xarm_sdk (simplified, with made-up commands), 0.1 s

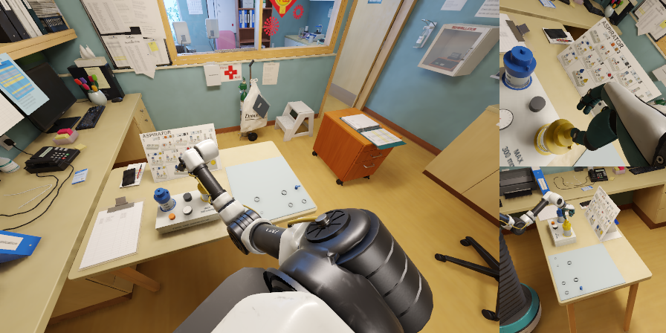R 601 -240 980, 0 0 -100, 100 6 0, 34, tips 15 22 124, 23 71 126, 7 71 125, -10 40 66, -22 39 60. Base. Head -43 45. Camera 46 -56 1562, 52 -48 -71, -68 -73 0
arm.set_servo_cartesian([600.8, -239.5, 979.9, 179.7, 0.1, 93.3])
arm.set_gripper_position(298)
arm.move_thumb(15.5, 22.4, 124.0)
arm.move_index(23.4, 71.2, 125.6)
arm.move_middle(6.6, 70.9, 125.0)
arm.move_ring(-9.9, 39.8, 65.6)
arm.move_little(-21.5, 39.2, 60.0)
base.move(0.0, 0.0, 0.0)
head.move(-42.8, 45.1)

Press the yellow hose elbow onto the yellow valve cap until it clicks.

arm.set_servo_cartesian([598.9, -239.7, 964.5, 179.8, 0.1, 93.3])
arm.set_gripper_position(288)
arm.move_thumb(15.0, 22.9, 124.5)
arm.move_middle(6.6, 70.7, 124.9)
arm.move_ring(-9.9, 39.8, 65.7)
arm.move_little(-21.3, 39.2, 60.0)
